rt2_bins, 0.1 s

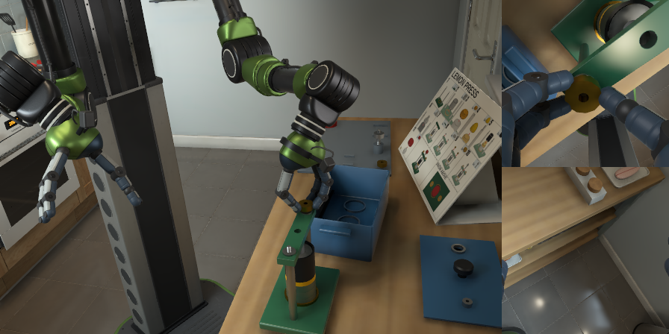R 455 -356 333, 67 -24 -71, 1 -95 32, 126, tips 0 -75 146, 12 74 147, -12 74 147. L 585 1 203, 1 0 -100, -30 -95 0, 19, tips 0 19 144, 12 -18 146, -12 -17 146. Base. Camera 1102 -579 707, -67 58 -47, 69 72 -9

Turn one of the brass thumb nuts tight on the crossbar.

0 128 128 128 128 128 128 0 128 128 128 128 128 128 128 128 128 128 128 128 128 128 155 244 128 134 131 128 122 130 128 124 130 128 128 128
